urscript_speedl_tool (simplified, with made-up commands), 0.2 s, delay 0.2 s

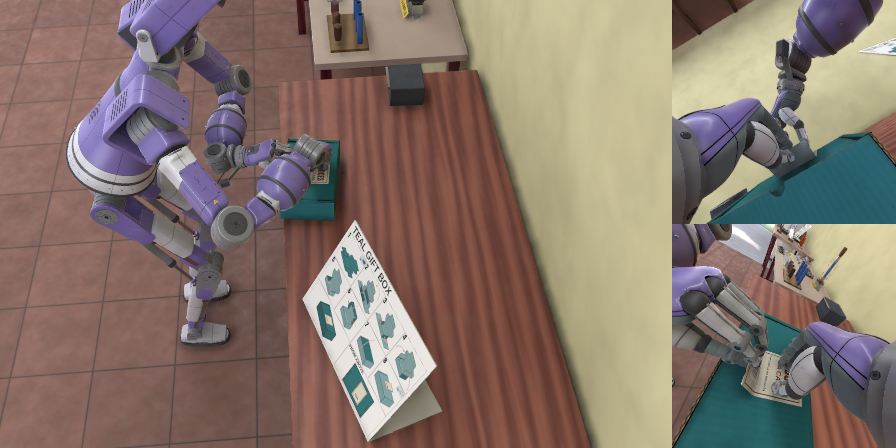R -91 1524 1390, -6 100 2, 27 0 96, 26, tips 15 26 125, 21 67 126, 4 67 125, -13 67 122. L -149 1505 1390, 88 47 -9, -47 88 4, 3, tips 15 -35 125, 21 -53 125, 4 -53 125, -13 -52 121. Base. Camera 2399, -1 79 62, 100 2 0

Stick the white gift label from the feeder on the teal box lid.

right: speedl(in_tool([0.000, 0.000, 0.000, 0.00, 0.00, 0.00]), a=5)
right: rq_move(185)
right: set_thumb([0.000, 0.000, 0.000])
right: set_index([0.000, 0.000, 0.000])
right: set_middle([0.000, 0.000, 0.000])
right: set_ring([0.000, 0.000, 0.000])
left: speedl(in_tool([-0.003, -0.015, -0.001, 0.00, 0.00, 0.00]), a=5)
left: rq_move(199)
left: set_thumb([-0.002, 0.045, 0.000])
left: set_index([0.000, -0.039, 0.002])
left: set_middle([0.000, -0.046, 0.002])
left: set_ring([0.000, -0.037, 0.000])
set_base([0.000, 0.000, 0.00])
